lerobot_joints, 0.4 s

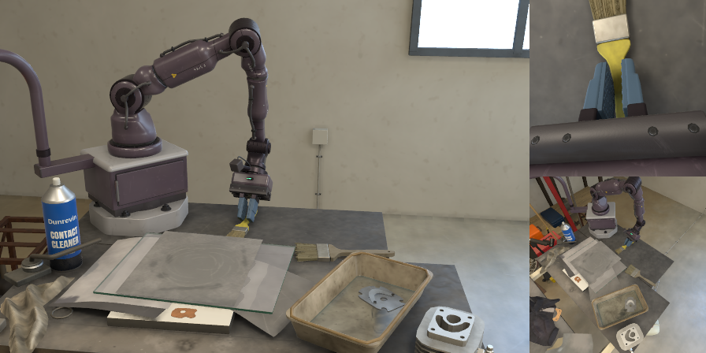R joints -45 59 21 121 -74 56 4, 199 187 23, 38 -50 -78, -80 -60 1, 12. Camera 1300 -621 616, -74 58 -34, 62 79 0
{"j1.pos": -45.0, "j2.pos": 58.6, "j3.pos": 20.6, "j4.pos": 121.2, "j5.pos": -74.2, "j6.pos": 56.1, "j7.pos": 4.2, "grip.pos": 13}

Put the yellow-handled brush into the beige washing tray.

{"j1.pos": -43.4, "j2.pos": 53.6, "j3.pos": 22.1, "j4.pos": 123.4, "j5.pos": -71.6, "j6.pos": 57.1, "j7.pos": 1.0, "grip.pos": 0}
